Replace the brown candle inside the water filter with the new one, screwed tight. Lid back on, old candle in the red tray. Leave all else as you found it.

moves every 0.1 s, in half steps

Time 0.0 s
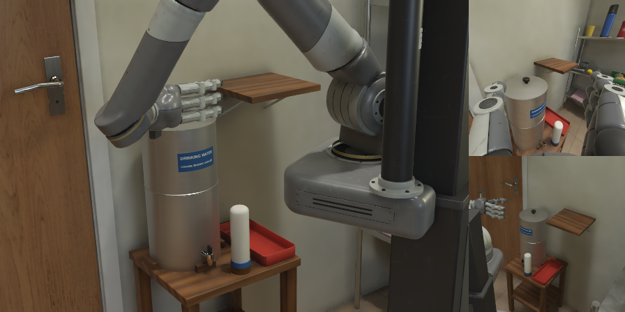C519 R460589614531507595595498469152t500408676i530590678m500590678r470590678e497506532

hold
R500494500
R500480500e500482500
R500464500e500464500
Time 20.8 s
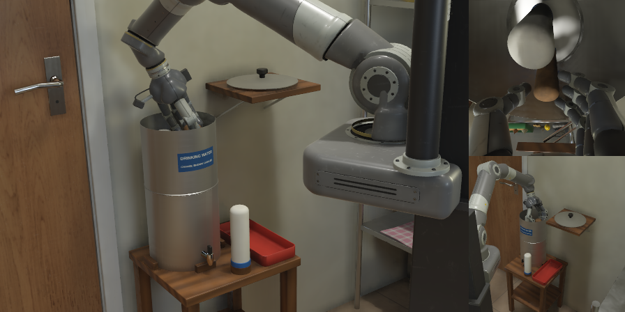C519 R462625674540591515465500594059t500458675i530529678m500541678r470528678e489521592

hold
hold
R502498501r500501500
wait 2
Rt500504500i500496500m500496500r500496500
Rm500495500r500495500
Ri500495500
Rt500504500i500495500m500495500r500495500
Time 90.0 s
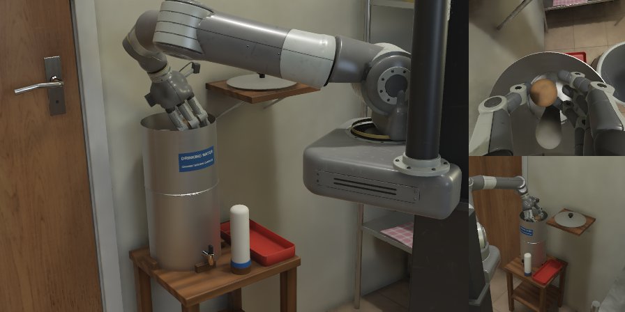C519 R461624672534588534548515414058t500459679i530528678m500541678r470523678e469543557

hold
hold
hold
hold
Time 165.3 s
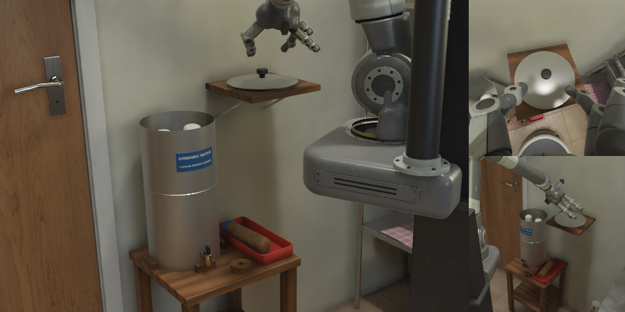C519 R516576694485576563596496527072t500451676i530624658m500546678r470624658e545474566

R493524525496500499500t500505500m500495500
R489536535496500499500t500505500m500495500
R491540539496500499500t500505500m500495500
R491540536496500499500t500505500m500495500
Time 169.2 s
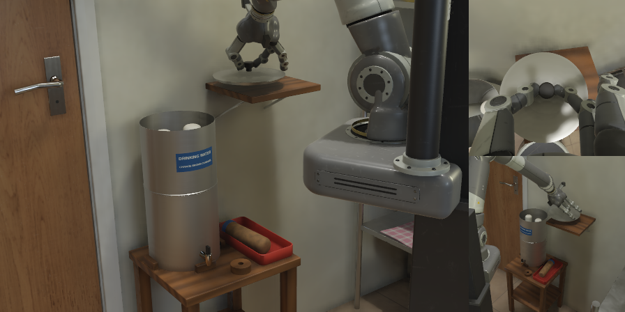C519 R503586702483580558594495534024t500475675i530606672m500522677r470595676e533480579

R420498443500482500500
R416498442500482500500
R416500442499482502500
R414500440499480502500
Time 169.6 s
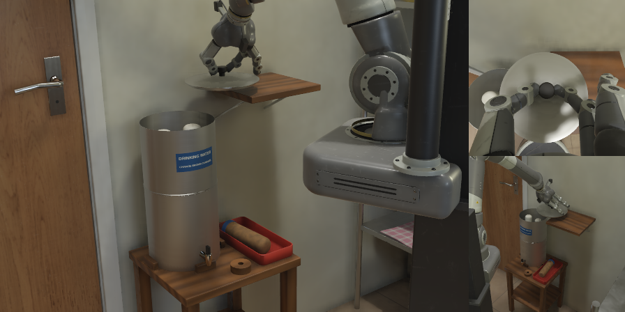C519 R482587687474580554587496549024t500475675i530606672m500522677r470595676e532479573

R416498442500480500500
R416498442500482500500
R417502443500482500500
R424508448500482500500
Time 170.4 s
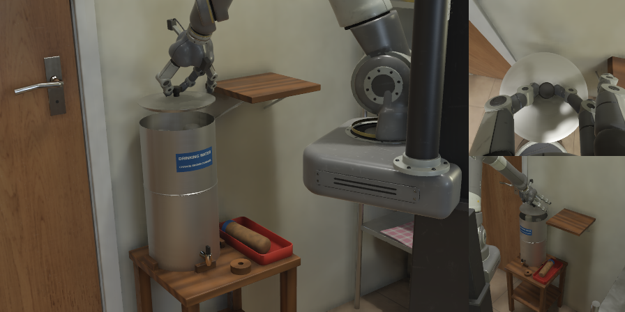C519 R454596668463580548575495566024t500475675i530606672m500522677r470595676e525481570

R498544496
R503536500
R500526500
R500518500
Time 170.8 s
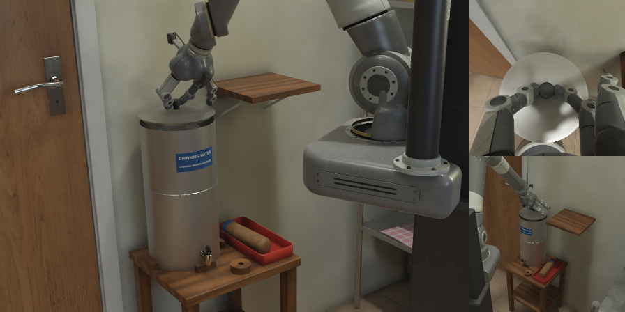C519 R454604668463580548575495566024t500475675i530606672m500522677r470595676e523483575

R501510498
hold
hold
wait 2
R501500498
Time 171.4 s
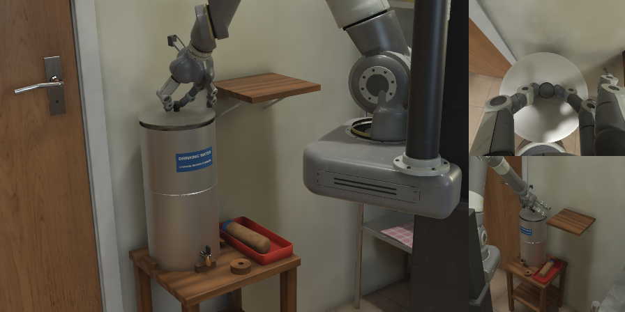C519 R454605668463580548575495566024t500475675i530606672m500522677r470595676e523483576

R501502498
R501504498
R501508498
R501510498
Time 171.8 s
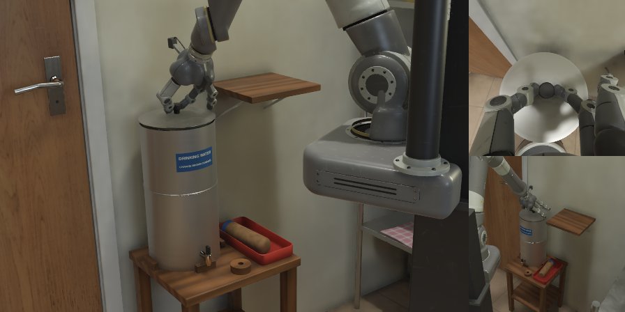C519 R454607667463580548575495566024t500475675i530606672m500522677r470595676e523483577

R501508498
R500508500
R500508500
R500506500
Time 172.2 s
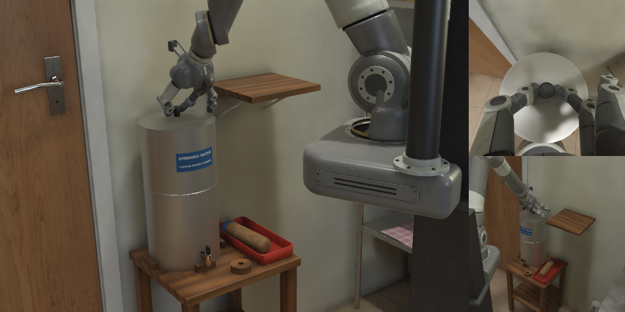C519 R454608667463580548575495566024t500475675i530606672m500522677r470595676e523484579

R501504498
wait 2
Rt500512496i500501499m500481493
R501502498t500501500i500501500m500499500
R501498498t500498500m500501500
R501494498t500497500i500502499m500502500
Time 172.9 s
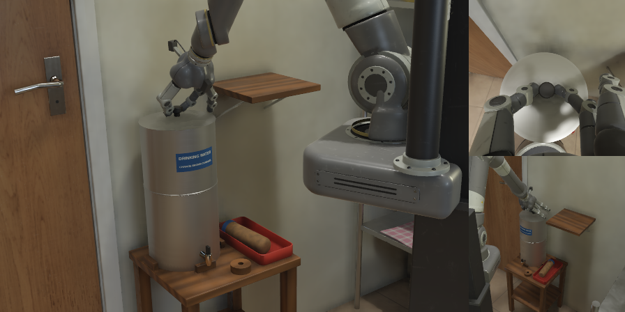C519 R454608667463580548575495566028t500473676i530605672m500524678r470595676e523484578

R501482498t500497500m500503500
R503468497t500492500i500506496m500508500r500508496
R510452482t500484500i500511492m500517500r500516491
R521446468t500477500i500509493m500523500r500517491
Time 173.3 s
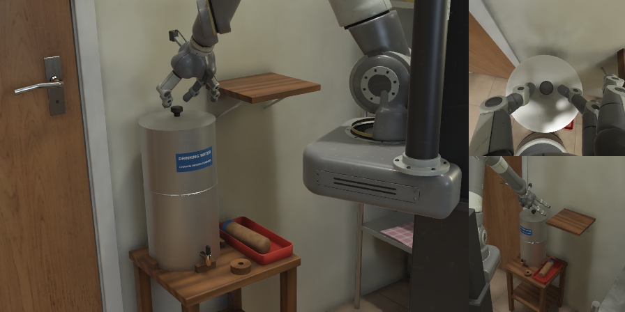C519 R456600665463580548575496566048t500463676i530613667m500535678r470605671e525481573

R528446456i500510493m500519500r500516490
R532450451i500510492r500513491e553472445
R531454453r500512491e561476454
R529462459i500506495e556482463
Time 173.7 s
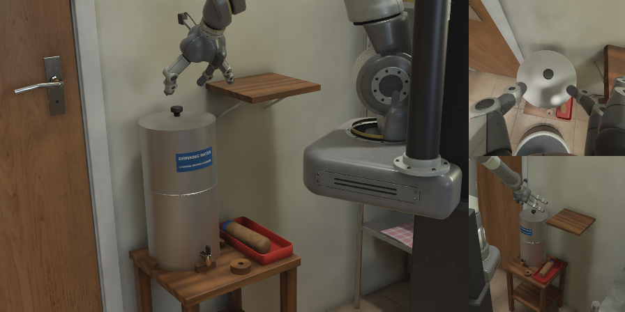C519 R463589654462579548575496566078t500448676i530623659m500550678r470622660e537475561

R523468462r500505496e556484473
R521470465e561486485
R522470466
R521472468
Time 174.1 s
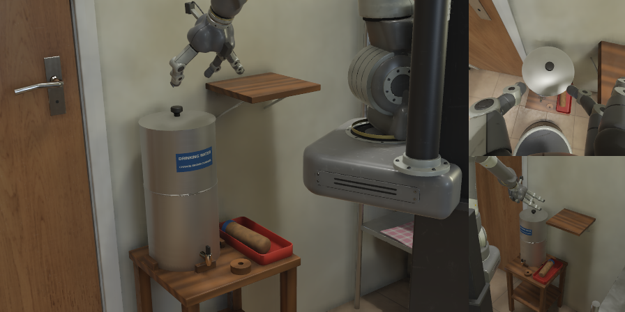C519 R468582646462580548575496566079t500448676i530625657m500550678r470624657e551472557

R520474470
R520474472
R519476474
R512484482
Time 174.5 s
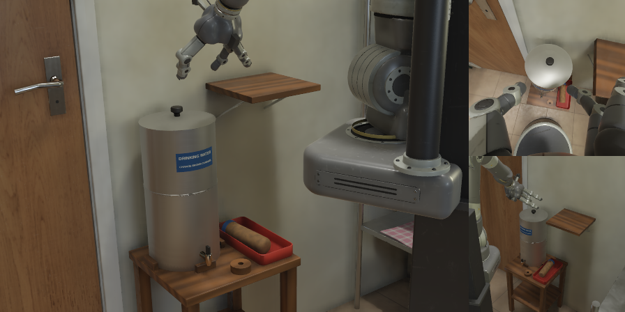C519 R472577641463579548575496566079t500447676i530625657m500550678r470624657e568472561

R504494493
R498500499
hold
hold
hold
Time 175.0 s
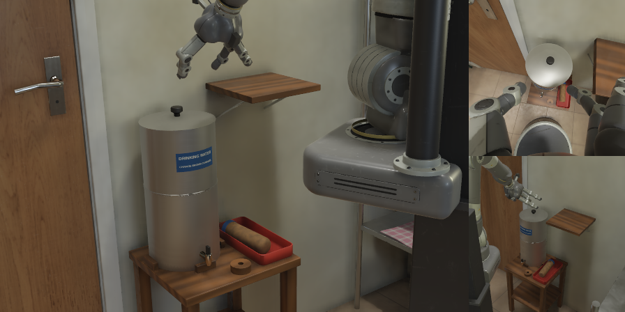C519 R472577640463580548575496566079t500447676i530625657m500550678r470624657e570472561

hold
hold
hold
R500502500
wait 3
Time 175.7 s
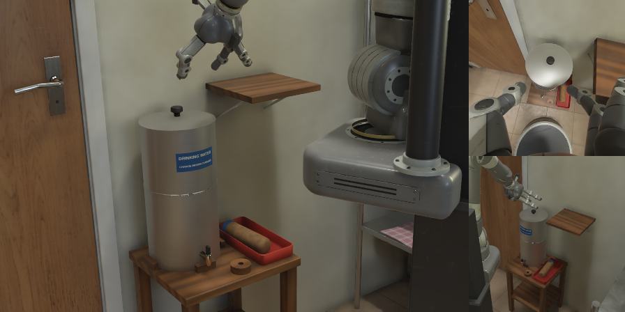C519 R472577640463580548575496566079t500447676i530625657m500550678r470624657e569472561

hold
hold
hold
hold
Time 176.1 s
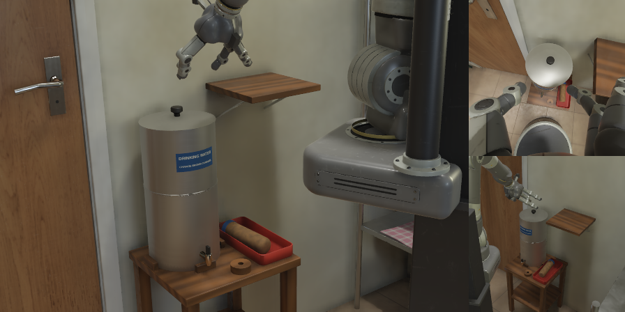C519 R472577640463580548575496566079t500447676i530625657m500550678r470624657e569472561

hold
hold
hold
hold
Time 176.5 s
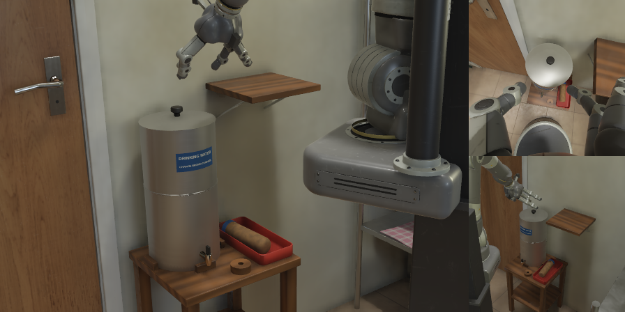C519 R472577640463580548575496566079t500447676i530625657m500550678r470624657e569472561

done
